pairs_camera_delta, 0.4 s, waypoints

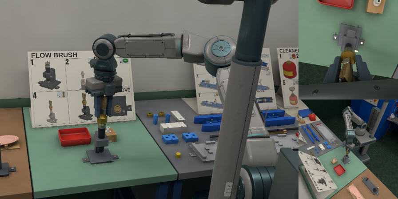R -153 43 1310, -9 92 38, 81 -15 57, 28. Base. Camera 730, 8 -92 -38

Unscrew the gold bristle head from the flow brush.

position x=+1 y=+0 z=+0 rotation rx=-0.2 ry=+2.2 rz=+0.9 grip=+16 | base forward=+0 left=+0 turn_left=+0.0
